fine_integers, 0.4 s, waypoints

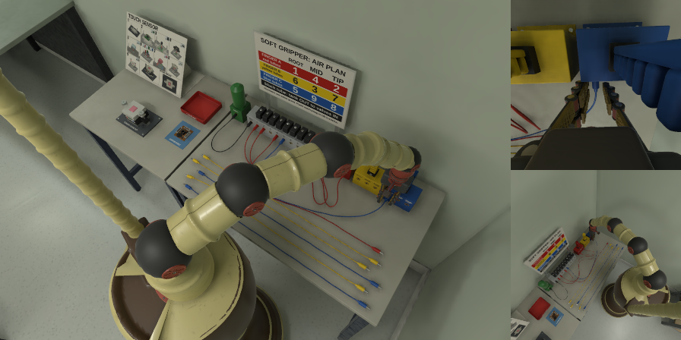R 780 -101 900, 0 0 -100, 32 -95 0, 27. Base. Camera 109 -364 2135, 24 47 -85, 81 -57 -9
78011,-10129,89986,30988,5128,-1,2687,0,0,0

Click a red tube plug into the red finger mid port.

77520,-10444,91844,31012,4993,-36,2684,6,1,1
